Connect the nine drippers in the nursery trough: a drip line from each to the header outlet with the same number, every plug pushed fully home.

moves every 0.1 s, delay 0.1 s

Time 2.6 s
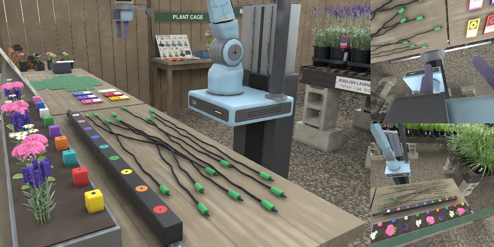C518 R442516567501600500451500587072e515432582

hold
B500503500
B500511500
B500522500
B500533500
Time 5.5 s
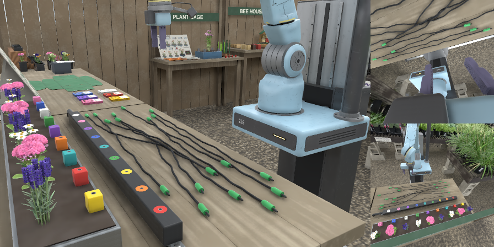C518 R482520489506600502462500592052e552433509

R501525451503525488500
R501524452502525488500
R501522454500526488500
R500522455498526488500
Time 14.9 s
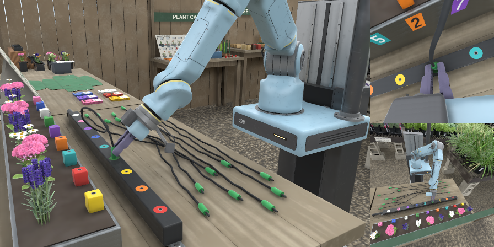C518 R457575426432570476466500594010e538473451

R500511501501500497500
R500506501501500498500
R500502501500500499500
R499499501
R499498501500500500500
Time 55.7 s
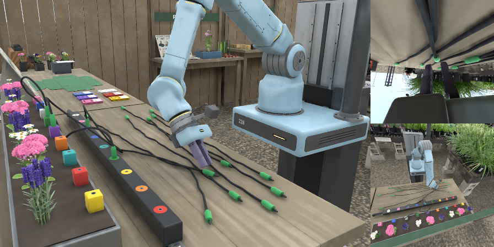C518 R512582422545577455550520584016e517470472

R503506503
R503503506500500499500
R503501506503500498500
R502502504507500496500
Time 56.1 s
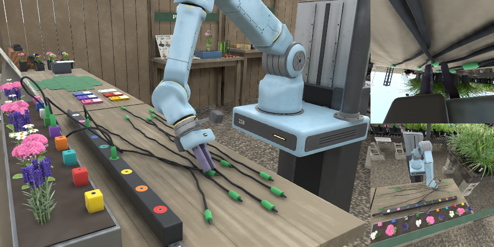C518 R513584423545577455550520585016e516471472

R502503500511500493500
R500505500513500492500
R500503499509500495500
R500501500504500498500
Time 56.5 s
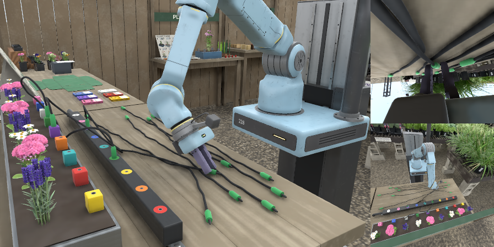C518 R514586424552579468550502586016e519473466

hold
R500501500500500500484
hold
hold
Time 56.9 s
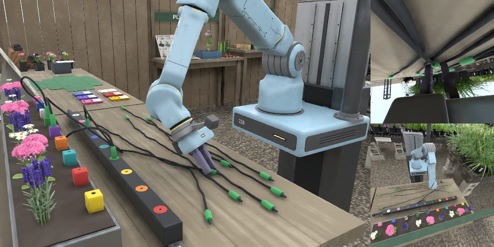C518 R514586424553579469550500586013e520474465

hold
hold
hold
hold
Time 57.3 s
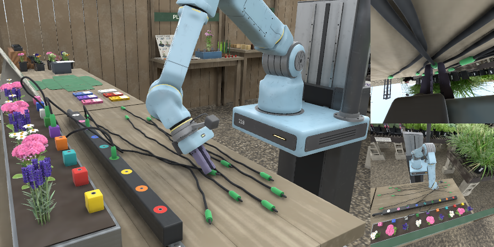C518 R514586424553579469550500586010e520474465

hold
R500494500
R498484499500501500500
R494468496499508499500
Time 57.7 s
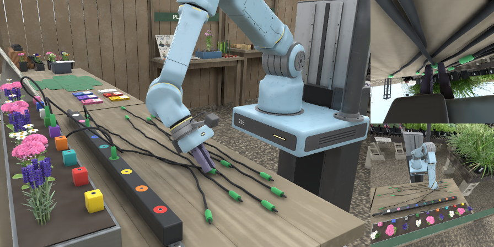C518 R514584424553579469551500586010e520473465

R486456491498516498500
R474463484497523497500
R464479478497527496500
R458499475496529496500
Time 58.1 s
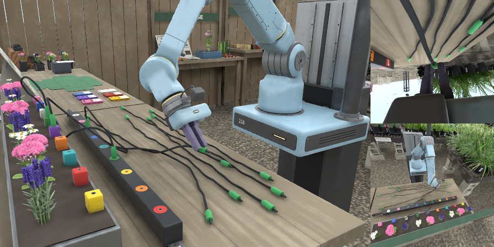C518 R505569418545577454572500570010e524465470

R459515476495529498500
R468534482496523499500
R480545489498515499500
R490537495499507500500
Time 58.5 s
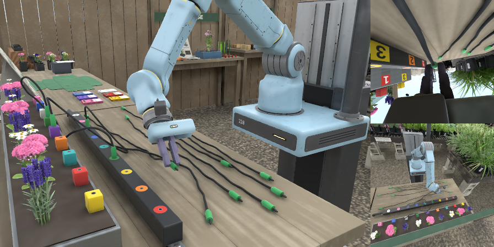C518 R490578409527572436592500539010e518472468

R497522499500502501513
R499509500
R500504500500500500500
hold
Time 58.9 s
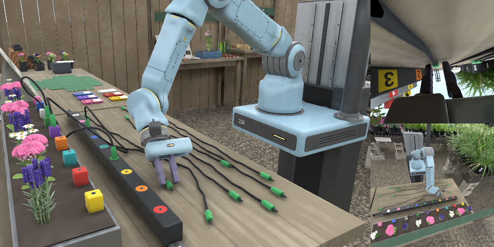C518 R489586408524572435594500535023e514480466

hold
R499499500
R498496499
R498487499
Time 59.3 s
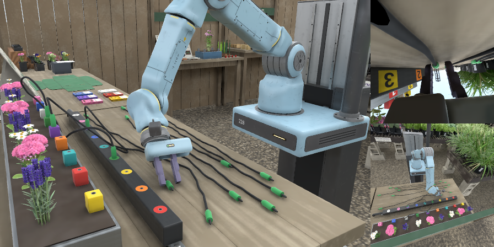C518 R488586408525572435594500535023e514480466

R500478500
R501473501
R500474500
R500485500
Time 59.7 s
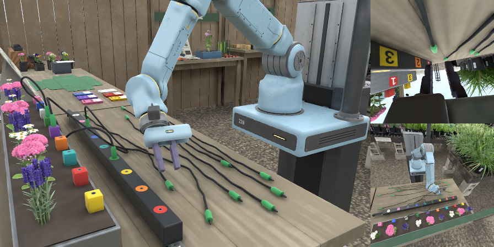C518 R488576408524572435594500535023e517474468

hold
hold
hold
R504486495500502500500
R511472488500506500500
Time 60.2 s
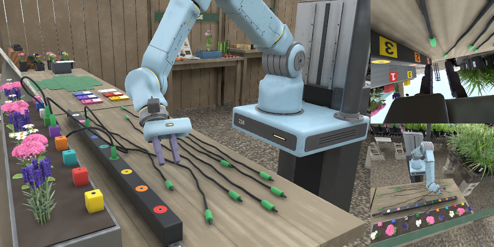C518 R488574408525572435594500535023e518472469

R524469476500512500500e535474492
R532479465500517500500e541479485
R533504464500516500500e531495479
R528527470500514500500e519512473
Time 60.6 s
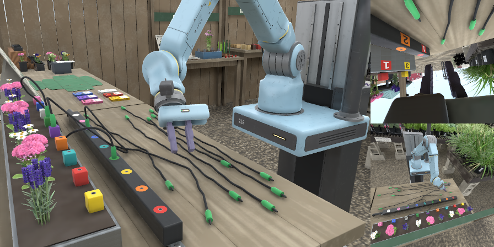C518 R497563398513572432598500519023e532462465

R521536478500510500500
R514532486
R505520495
R502508498
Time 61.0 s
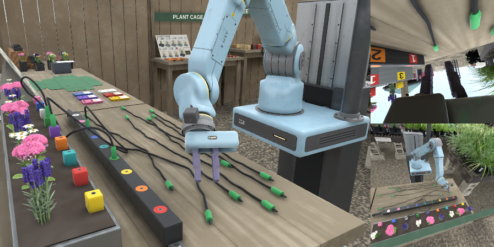C518 R507575388503572431600500505023e537469455

hold
hold
hold
hold
R499505493
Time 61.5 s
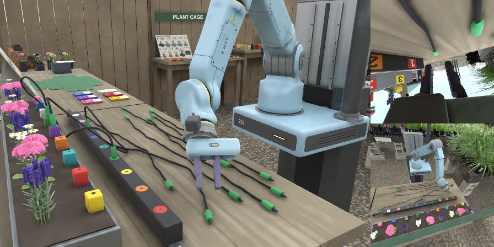C518 R508577388503572431600500505023e537471454

R500511485
R501517480
R500520481
R500518488
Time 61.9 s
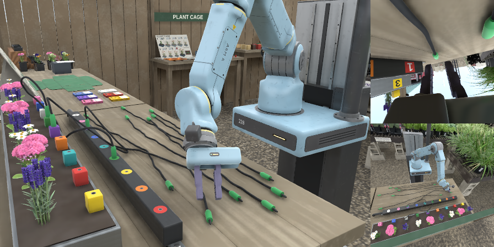C518 R508581382503572431600500505023e537475450

R500512495
R500505499
R500502500
R500502500500500500476
